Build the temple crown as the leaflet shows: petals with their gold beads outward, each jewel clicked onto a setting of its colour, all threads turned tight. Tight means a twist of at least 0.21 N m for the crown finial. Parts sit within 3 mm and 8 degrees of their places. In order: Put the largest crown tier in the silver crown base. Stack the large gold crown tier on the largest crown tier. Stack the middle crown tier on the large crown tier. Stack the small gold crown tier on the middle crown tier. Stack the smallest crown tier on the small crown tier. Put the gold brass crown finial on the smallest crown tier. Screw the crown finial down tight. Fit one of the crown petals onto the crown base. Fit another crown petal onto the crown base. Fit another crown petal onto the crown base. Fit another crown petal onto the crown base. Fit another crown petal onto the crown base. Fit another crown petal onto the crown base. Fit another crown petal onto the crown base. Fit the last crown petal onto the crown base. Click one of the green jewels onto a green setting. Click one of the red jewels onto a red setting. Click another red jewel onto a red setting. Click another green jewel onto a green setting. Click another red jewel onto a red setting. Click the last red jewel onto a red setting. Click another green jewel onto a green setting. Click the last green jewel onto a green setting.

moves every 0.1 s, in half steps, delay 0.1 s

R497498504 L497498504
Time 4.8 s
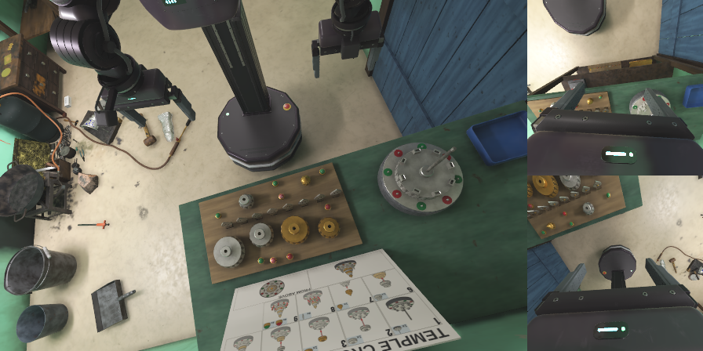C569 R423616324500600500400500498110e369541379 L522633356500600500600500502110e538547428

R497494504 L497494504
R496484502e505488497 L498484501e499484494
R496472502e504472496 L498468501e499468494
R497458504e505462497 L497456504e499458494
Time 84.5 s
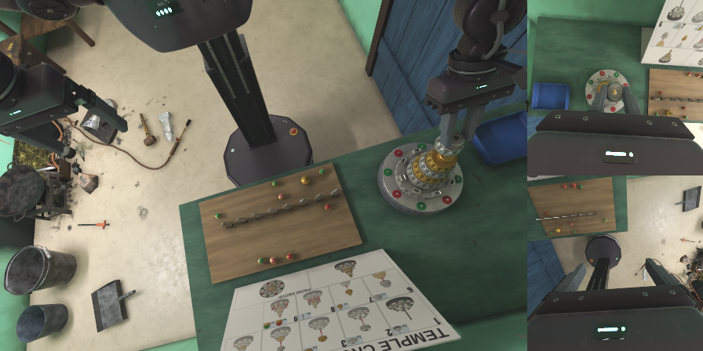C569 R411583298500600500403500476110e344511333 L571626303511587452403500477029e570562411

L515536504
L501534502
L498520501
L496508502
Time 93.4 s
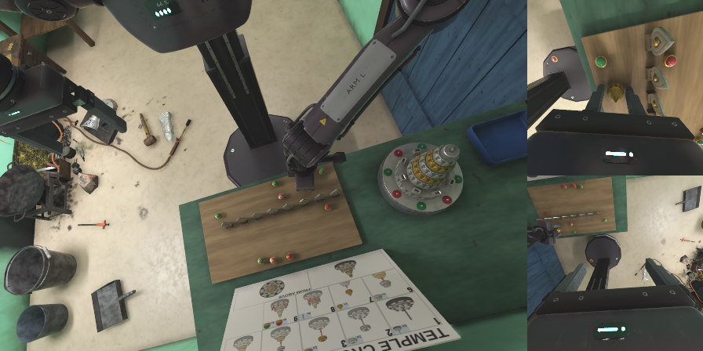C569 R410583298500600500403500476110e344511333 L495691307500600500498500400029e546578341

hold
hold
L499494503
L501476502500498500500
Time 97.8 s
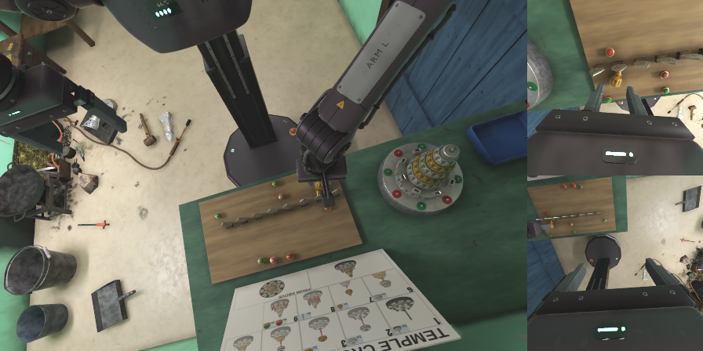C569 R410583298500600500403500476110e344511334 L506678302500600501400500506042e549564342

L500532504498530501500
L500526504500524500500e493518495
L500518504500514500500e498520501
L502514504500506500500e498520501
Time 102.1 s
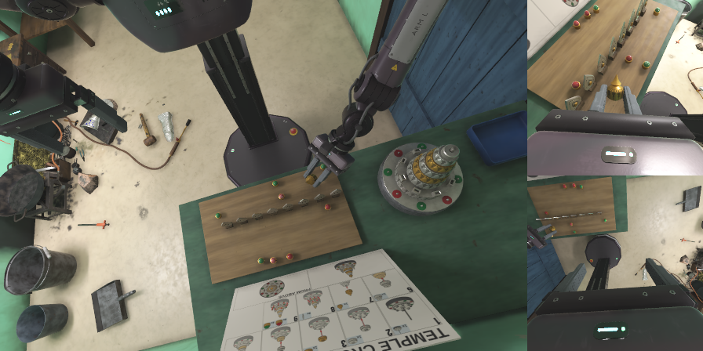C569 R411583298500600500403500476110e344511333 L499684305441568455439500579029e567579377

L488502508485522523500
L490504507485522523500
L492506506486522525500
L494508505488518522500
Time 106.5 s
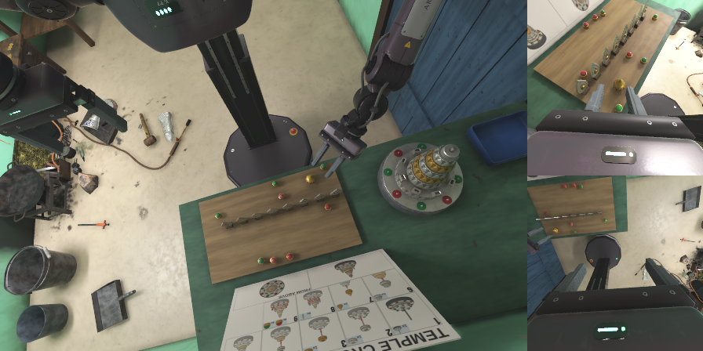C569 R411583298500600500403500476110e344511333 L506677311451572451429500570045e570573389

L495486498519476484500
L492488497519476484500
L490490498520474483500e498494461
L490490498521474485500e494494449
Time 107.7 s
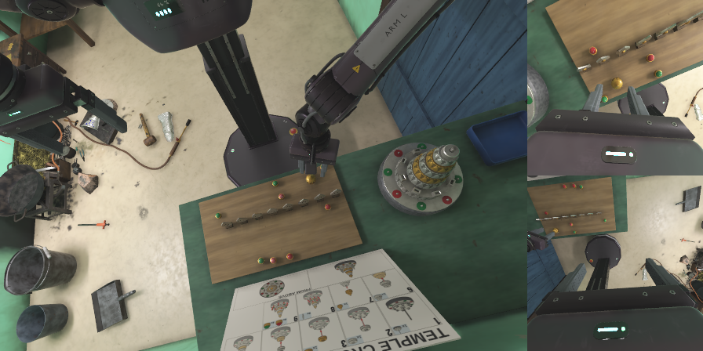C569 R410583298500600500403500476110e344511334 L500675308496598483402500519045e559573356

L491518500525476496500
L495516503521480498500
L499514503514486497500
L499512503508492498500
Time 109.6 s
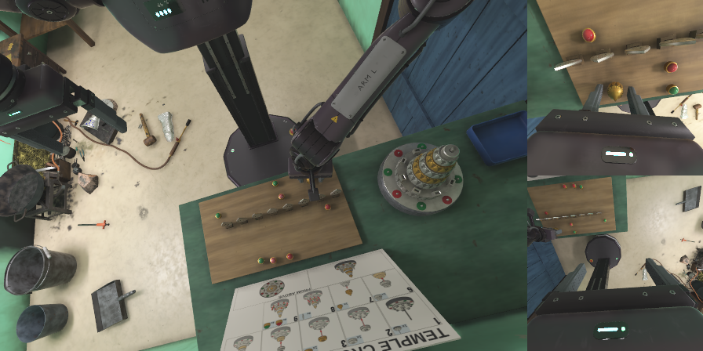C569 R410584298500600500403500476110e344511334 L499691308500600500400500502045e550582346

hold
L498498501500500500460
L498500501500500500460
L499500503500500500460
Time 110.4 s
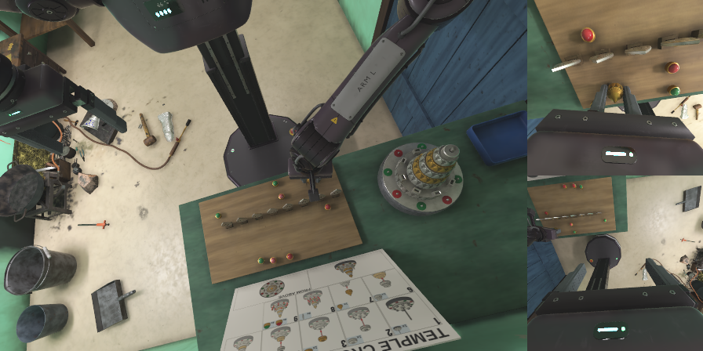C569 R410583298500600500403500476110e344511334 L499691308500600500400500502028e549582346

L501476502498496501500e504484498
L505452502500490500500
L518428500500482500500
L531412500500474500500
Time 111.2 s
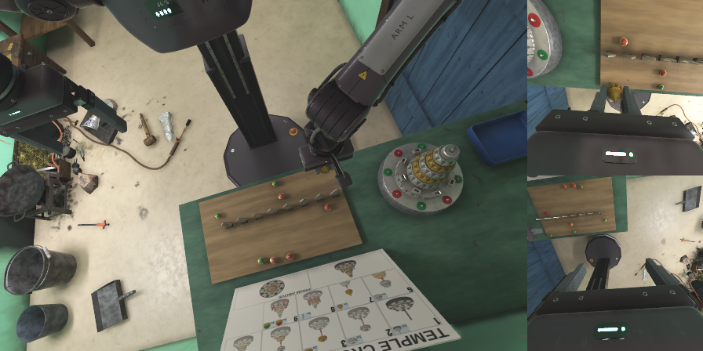C569 R410583298500600500403500476110e344511334 L511662307500600499405500469028e560568356

L547432499502464499500e516442523
L547438501502464499500e512442523
L546444502500464500500e511446526
L545446500500464500500e508454525
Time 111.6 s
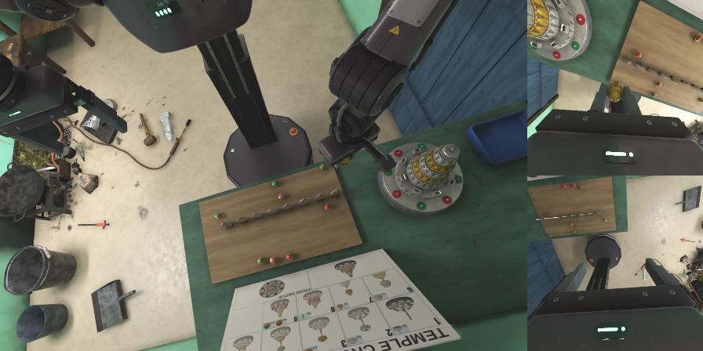C569 R410584298500600500403500476110e344511334 L521649307500600500417500444028e564556363

L545446500500464500500e505454522
L547450501502464499500e505466524
L548450498502464499500e505472524
L549452500500464500500e502472521
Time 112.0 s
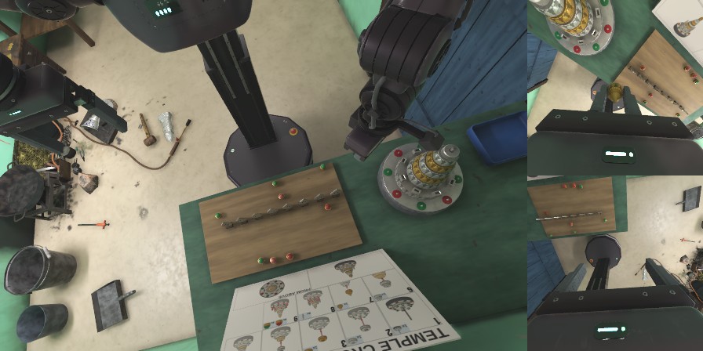C569 R410584298500600500403500476110e344511333 L532638306500600500436500424028e565548369

L552452501499464498500e502476521
L555454499500464500500e504486521
L563456500500466500500e500482518
L569456499500466500500e498478514
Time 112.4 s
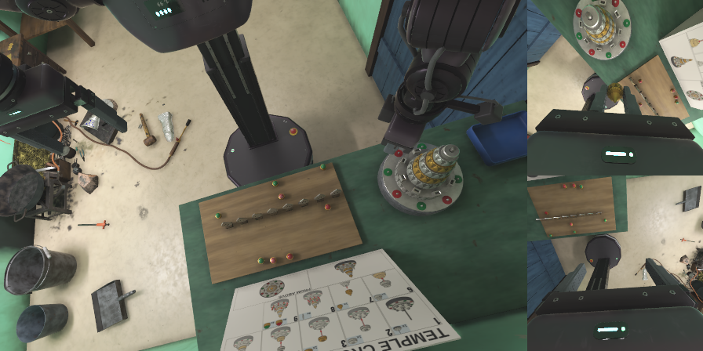C569 R410583298500600500403500476110e344511334 L545628306499600500458500409028e566543375

L578458499502464499500
L586464497501464497500
L589484498499468498500
L586504497500470500500
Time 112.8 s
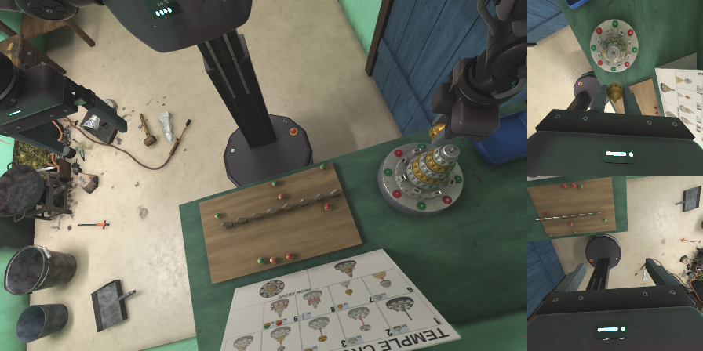C569 R411583298500600500403500476110e344511333 L563621305500600500484500401028e567542378

L563524500500476500500
L533534499499484498500
L512530501499492498500
L498518501499496498500
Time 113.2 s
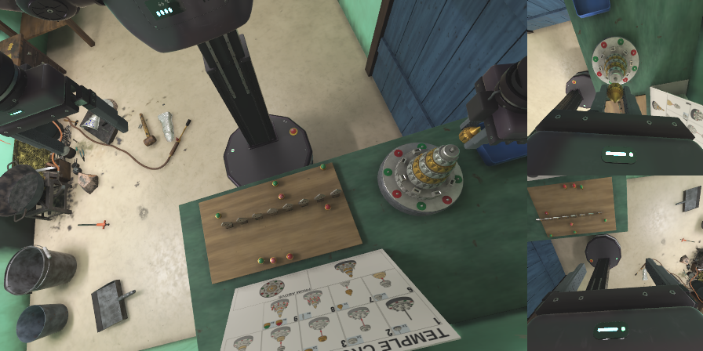C569 R411583298500600500403500476110e344511333 L573627304499600500497500400028e567545377

L495506503
hold
hold
hold
hold
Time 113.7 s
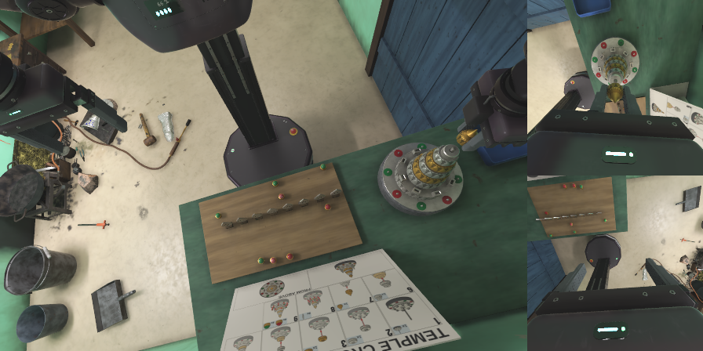C569 R411583298500600500403500476110e344511333 L573629304500600500498500400028e567545377

hold
L494498501
hold
hold
hold
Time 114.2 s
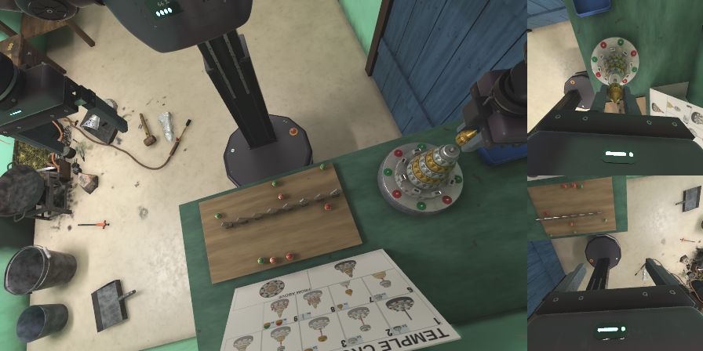C569 R411583298500600500403500476110e344511333 L573629304500600500498500400028e567545377

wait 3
L499504503
L500512504e496494493
L499520503e496498488
L498522501
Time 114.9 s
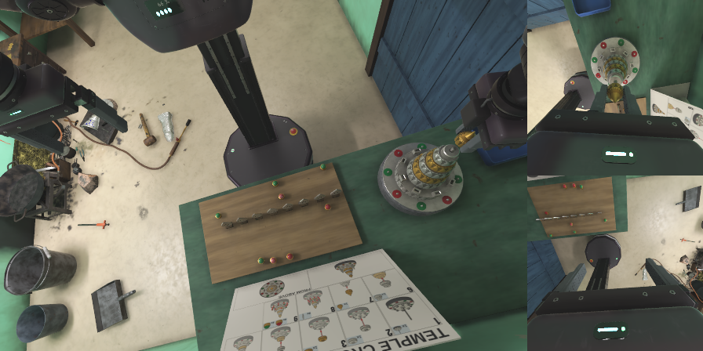C569 R411583298500600500403500476110e344511334 L573631304500600500498500400028e567545376

L499522503
L497518504
L497514504
L497510504
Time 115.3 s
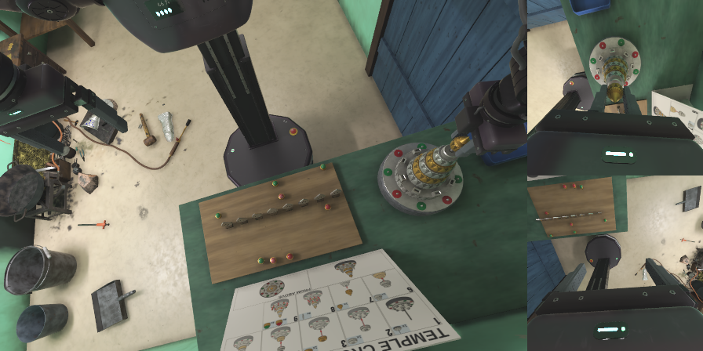C569 R411583298500600500403500476110e344511334 L573636304500600500498500400028e567547376

L496506502
L496504502
L498502501
hold
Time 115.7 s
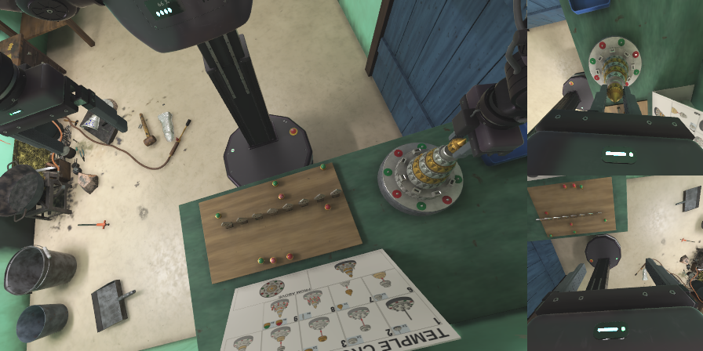C569 R411583298500600500403500476110e344511334 L573638304500600500498500400028e567547375

hold
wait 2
L499502503
L499504503500504500500
L499504503500532500500
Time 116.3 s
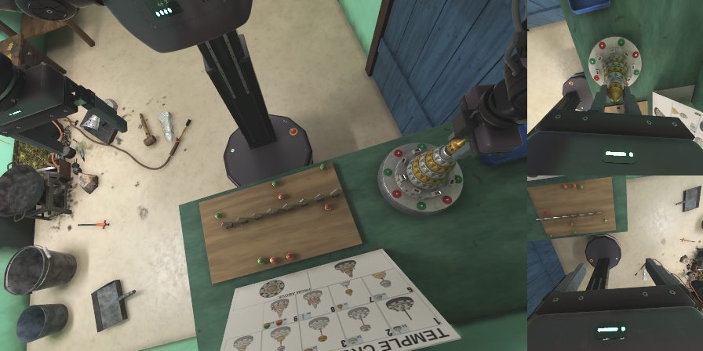C569 R410583298500600500403500476110e344511334 L573638304500600500497500400028e567547375

L499500503499562498500
L499498503499586498500
L499498503500600500500
L499498503500606500500
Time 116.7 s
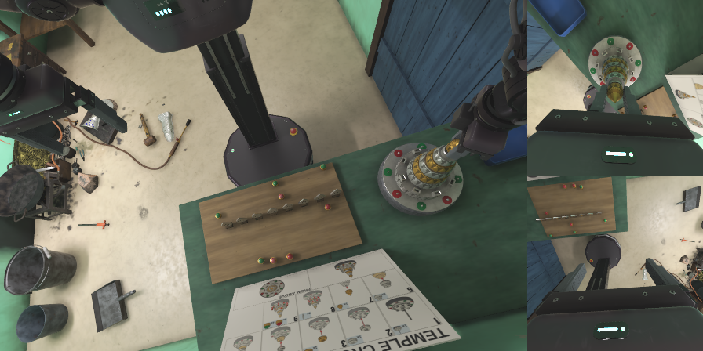C569 R410583298500600500403500476110e344511334 L573639304500600500441500420028e567547375

L499498503499606498500
L499498503499606498500e498502492
L499498503500606500500
L499498503500606500500
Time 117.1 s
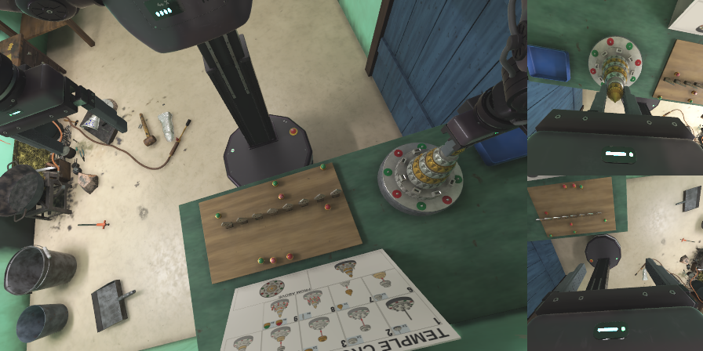C569 R410583298500600500403500476110e344511334 L573639304500600500401500487028e567546375

L499498503500608500500e498502492
L500498504500608500500
L500498504500606500500
L502498504500606500500e498500492
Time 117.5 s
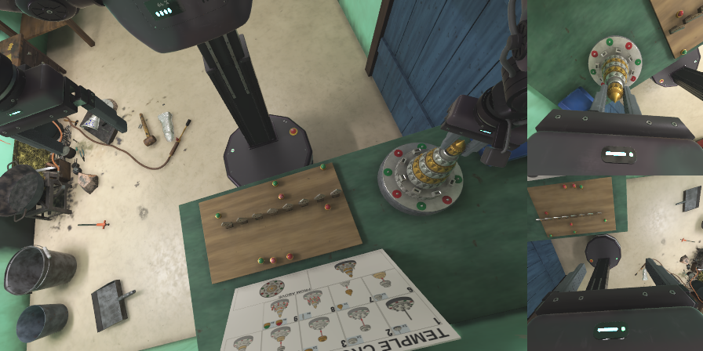C569 R410583298500600500403500476110e344511334 L573639304500600500422500563028e567546375

L502498504500604500500
L501498502500594500500
L501498502500576500500
L501498502500544500500
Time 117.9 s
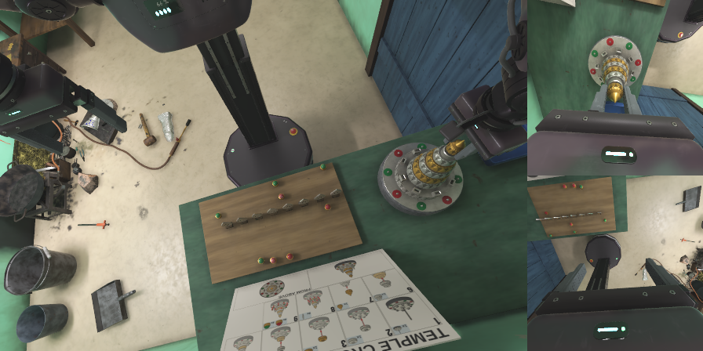C569 R410583298500600500403500476110e344511333 L573639304500600500481500598028e567545375

hold
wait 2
L502498504500500500510
L502498504500500500509
hold
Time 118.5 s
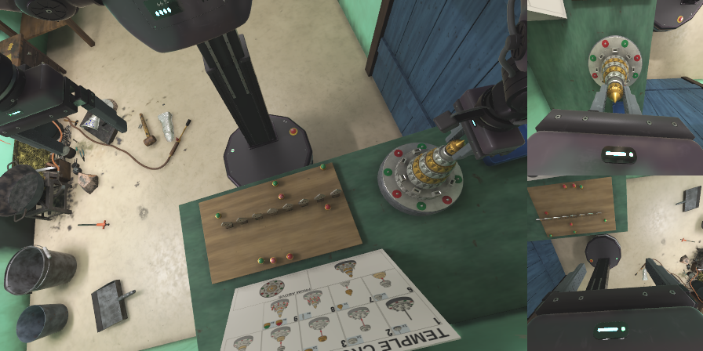C569 R410583298500600500403500476110e344511333 L573639304500600500488500599028e567545375

hold
hold
L496498502
hold
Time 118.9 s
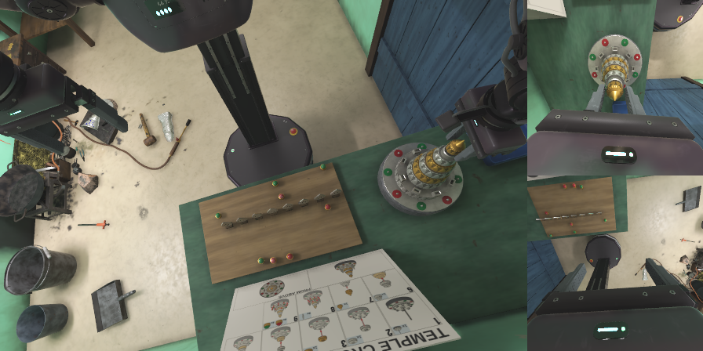C569 R411583298500600500403500476110e344511333 L573639305500600500488500599037e567545375

L494498501
L494498501500482500500
L496498502500454500500
L497498504500426500500
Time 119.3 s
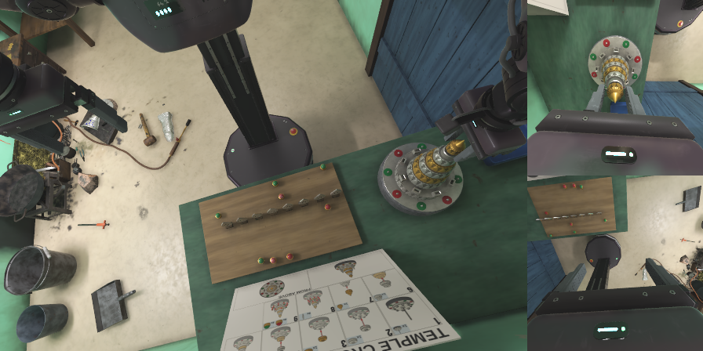C569 R411583298500600500403500476110e344511333 L573639304500600500472500596037e567546375

L497498504500408500500
L496498502500398500500
L498498501499396498500
L497498504500396500500
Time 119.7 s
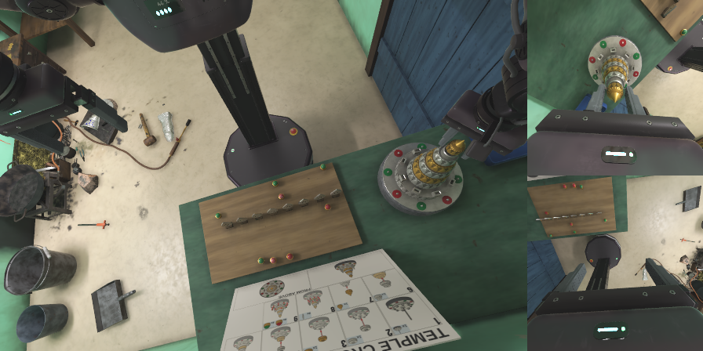C569 R411583298500600500403500476110e344511333 L573639304500600500414500552037e568549375

L496498502500396500500e498504492
L498496501500394500500
L498496501500394500500
L497498504500396500500
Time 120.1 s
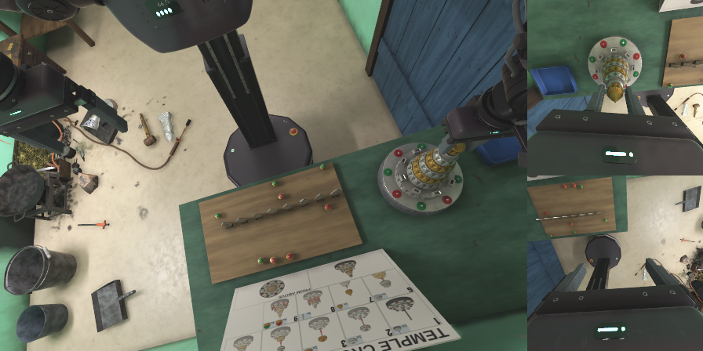C569 R411583298500600500403500476110e344511334 L573639304500600500403500474037e568551376

L496498502500396500500
L496498502500396500500e499504494
L499498503500394500500
L499498503502394499500e497500490
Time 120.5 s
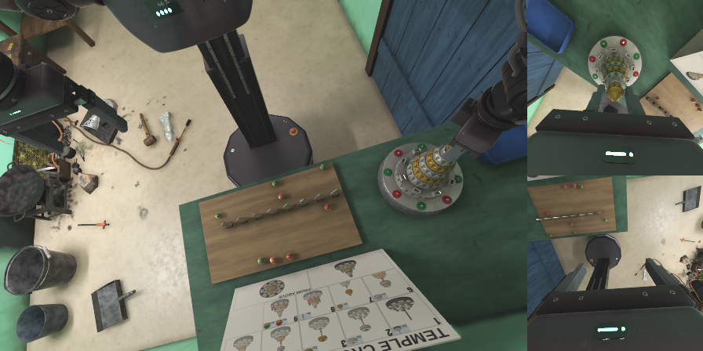C569 R411583298500600500403500476110e344511333 L573639304500600500451499413037e568552376

L496498502502396499500e496496488
L496496500499396498500
L496498502499396498500
L497500504500396500500e497494495
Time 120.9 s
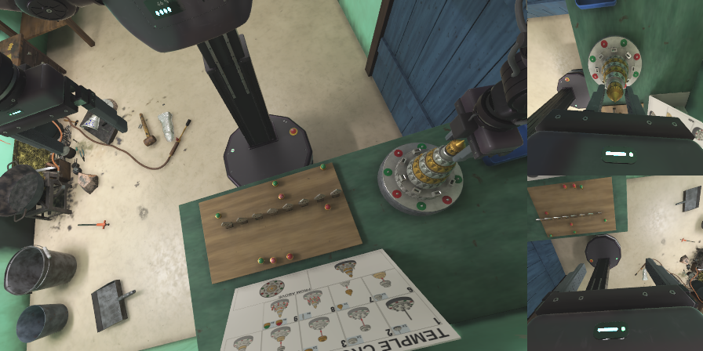C569 R411583298500600500403500476110e344510333 L572639304500600500527500404037e569553376

L499498503500394500500
L498496501500394500500e497500490
L496498502500396500500
L496498502500396500500e498494496
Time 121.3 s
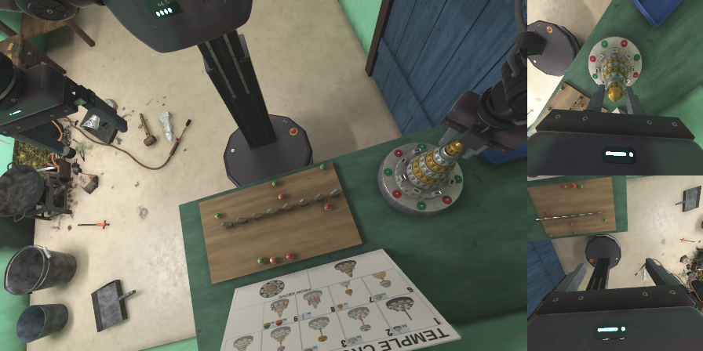C569 R411583298500600500403500476110e344511334 L573639304500600500588500452037e568553376

L497498504500394500500
L498496501500396500500e498502492
L499498503500396500500
L496498502500394500500e497492495
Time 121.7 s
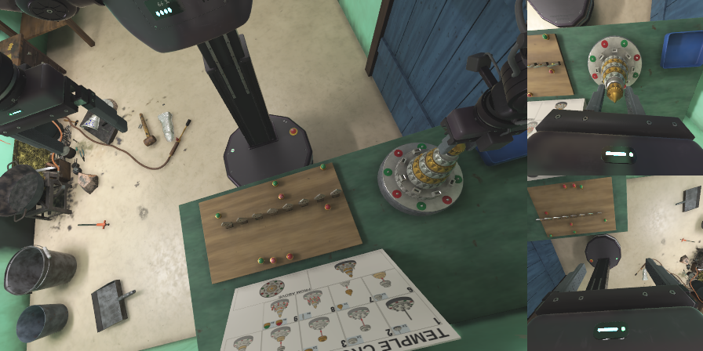C569 R411583298500600500403500476110e344511333 L573639304500600500596500529037e568553376

L497498504500394500500
L498496501500402500500
L498498501500416500500e499504494
L496498502500442500500
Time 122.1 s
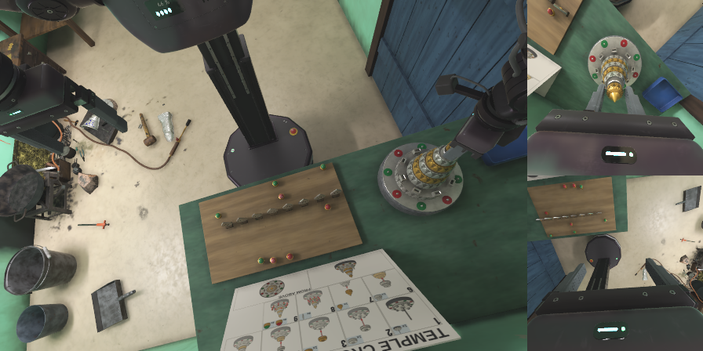C569 R411583298500600500403500476110e344511334 L573639304500600500552500586037e568553376

L496498502500472500500
hold
hold
L497498504499502498463
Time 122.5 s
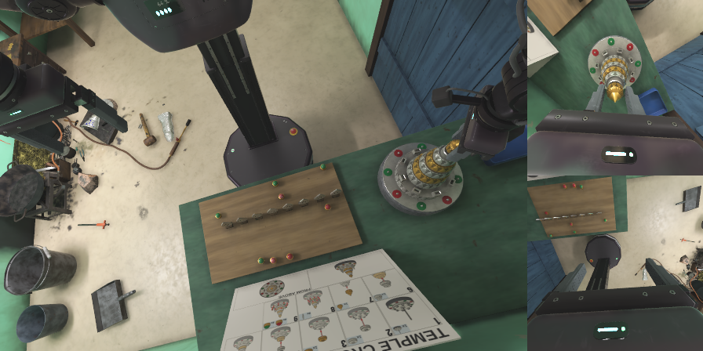C569 R411583298500600500403500476110e344511333 L573639304500600500541500591037e568553376

hold
hold
hold
hold
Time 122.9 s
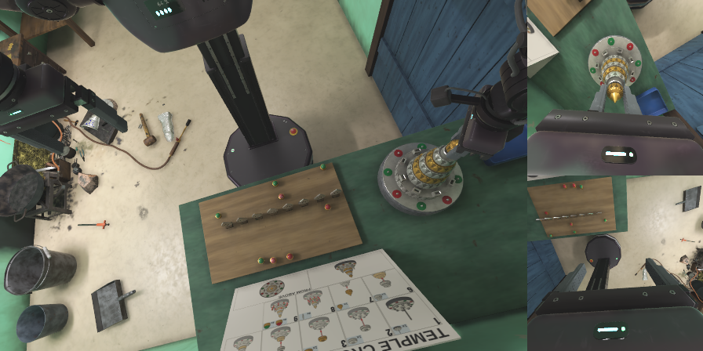C569 R411583298500600500403500476110e344511333 L573639304500600500541500591028e568553376

hold
L499498503500516500500
L499498503500546500500
L499498503500574500500
L498498501500592500500e495486491
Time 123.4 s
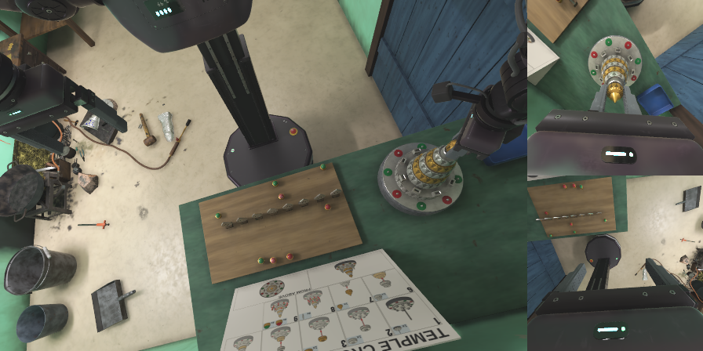C569 R410583298500600500403500476110e344511333 L573639304500600500561500579028e568553376

L498498501500602500500
L498498501500606500500
L498498501500606500500
L496498502500606500500e496488493
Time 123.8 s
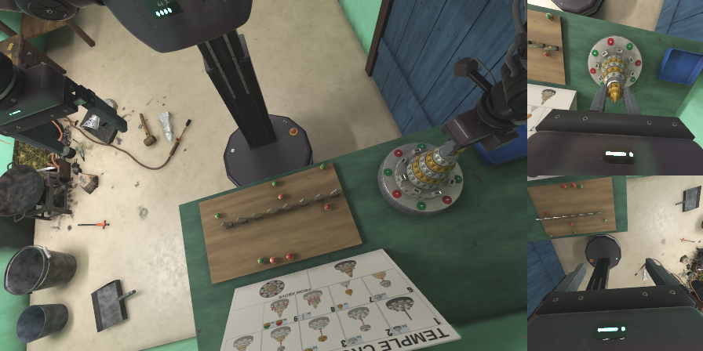C569 R411583298500600500403500476110e344511334 L573639304500600500599500514028e568551376

L496498502500606500500
L496498502500604500500
L496498502500604500500e495490491
L496498502500606500500
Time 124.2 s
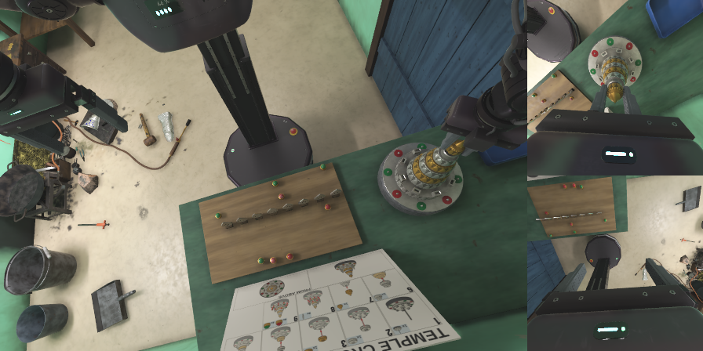C569 R411583298500600500403500476110e344511333 L573639304500600500579500439028e567548375

L496498502500606500500
L496498502500606500500e494484492
L496498502500606500500e495492491
L496498502500606500500
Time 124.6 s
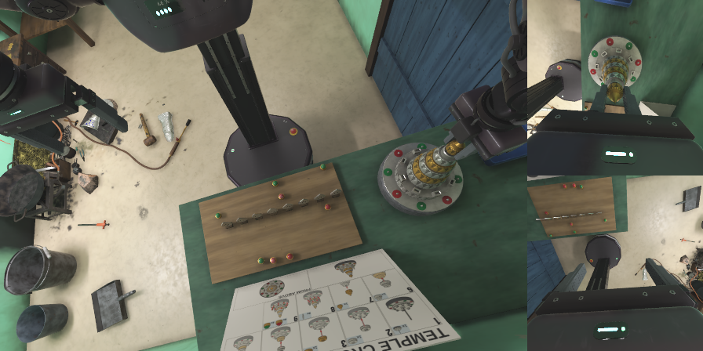C569 R411583298500600500403500476110e344511333 L573639304500600500511500401028e567546375

L497498504500604500500
L497498504500604500500e500506496
L497498504500606500500
L497498504500606500500
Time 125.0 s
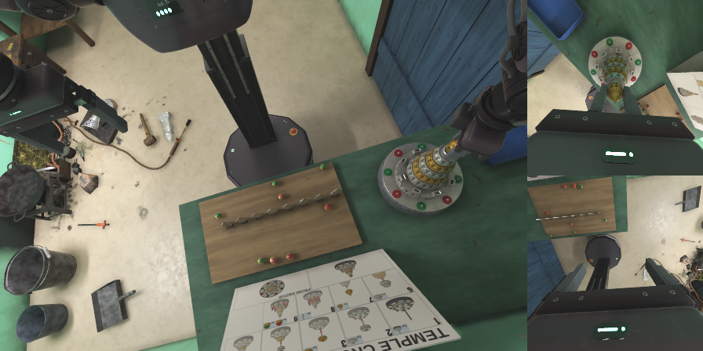C569 R411584298500600500403500476110e344511334 L573639304500600500437500423028e567547375

L497498504500606500500
L497498504500606500500e497500490
L497498504500604500500
L497498504500604500500e499504494
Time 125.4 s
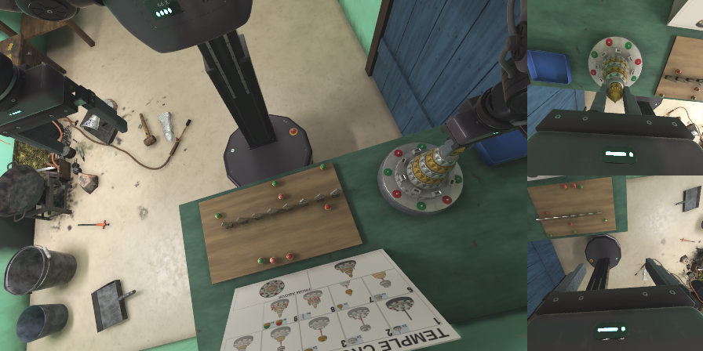C569 R411583298500600500403500476110e344511334 L573639304500600500400500492028e567546375

L497498504500606500500
L497498504500606500500
L497498504500606500500e498502492
L497498504500604500500
